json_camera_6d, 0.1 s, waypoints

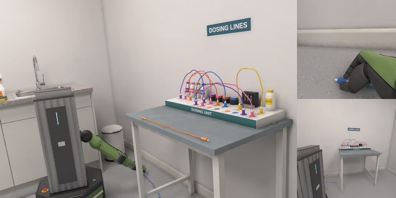R -83 737 2534, -18 70 69, 89 -18 42, 5, tips 16 31 125, 16 58 126, 6 43 74, -10 40 66. Base. Camera 1220, -9 -98 -19
{"arm": {"position": [-0.083, 0.737, 2.534], "rotation": [-0.418, -0.688, 0.592, 0.890, -0.182, 0.417], "gripper": 0.005, "thumb": [0.016, 0.031, 0.125], "index": [0.016, 0.058, 0.126], "middle": [0.006, 0.043, 0.074], "ring": [-0.010, 0.040, 0.066]}, "base": [0.000, 0.000, 0.000]}

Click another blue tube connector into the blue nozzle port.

{"arm": {"position": [-0.081, 0.738, 2.535], "rotation": [-0.417, -0.686, 0.596, 0.891, -0.180, 0.417], "gripper": 0.000, "thumb": [0.015, 0.038, 0.123], "index": [0.017, 0.052, 0.124], "middle": [0.006, 0.043, 0.073], "ring": [-0.010, 0.040, 0.066]}, "base": [0.000, 0.000, 0.001]}
